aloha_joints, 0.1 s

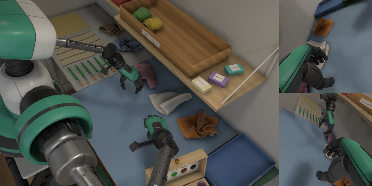R joints 22 93 -46 128 126 -30 -65, 339 -201 205, 10 24 -97, 38 89 26, 52, tips 15 13 124, 21 80 125, 4 81 125, -13 81 121, -28 83 109. L joints 41 49 -58 107 62 -52 -6, 446 101 122, -1 0 -100, -59 81 0, 51, tips 15 -14 125, 21 -80 125, 4 -80 125, -12 -81 122, -28 -83 109. Torso joints 349. Base. Camera -26 -653 1092, 38 55 -75, 83 -56 1
[0.712, 0.857, -1.018, 1.866, 1.077, -0.914, -0.111, 0.53, 0.015, -0.014, 0.125, 0.021, -0.080, 0.125, 0.004, -0.080, 0.125, -0.012, -0.081, 0.122, -0.028, -0.083, 0.109, 0.392, 1.622, -0.803, 2.228, 2.205, -0.515, -1.128, 0.54, 0.015, 0.013, 0.124, 0.021, 0.080, 0.125, 0.004, 0.081, 0.125, -0.013, 0.081, 0.121, -0.028, 0.083, 0.109, 0.349, 0.000, 0.000, 0.000]

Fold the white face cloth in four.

[0.751, 0.768, -1.028, 1.733, 1.096, -0.915, -0.173, 0.50, 0.015, -0.017, 0.125, 0.021, -0.079, 0.125, 0.004, -0.079, 0.125, -0.012, -0.079, 0.122, -0.028, -0.081, 0.109, 0.392, 1.619, -0.804, 2.224, 2.205, -0.517, -1.129, 0.54, 0.014, 0.013, 0.124, 0.021, 0.080, 0.125, 0.004, 0.081, 0.125, -0.013, 0.082, 0.121, -0.028, 0.083, 0.109, 0.349, 0.000, 0.000, 0.000]
